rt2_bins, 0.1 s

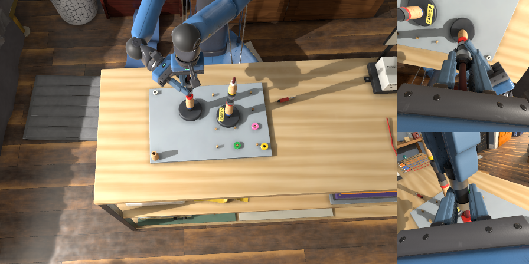R 532 -138 190, 64 75 -17, 76 -65 0, 23. L 532 -138 244, 0 0 -100, 3 -100 0, 25. Base. Camera 1129 -135 1290, -37 2 -93, 5 100 0

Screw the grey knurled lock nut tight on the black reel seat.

0 128 128 128 128 128 128 255 128 128 128 128 128 128 145 128 128 128
